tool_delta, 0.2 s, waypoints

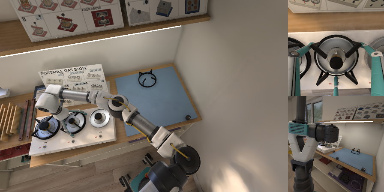R -484 890 298, 0 100 0, 93 0 -36, 168, tips 0 -90 199, 79 45 199, -78 45 199. Base. Head -39 60. Camera 1765, 0 87 49, 100 0 0

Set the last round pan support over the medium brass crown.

R500500469500500500499t500500500i500500500m500500500 B500500500
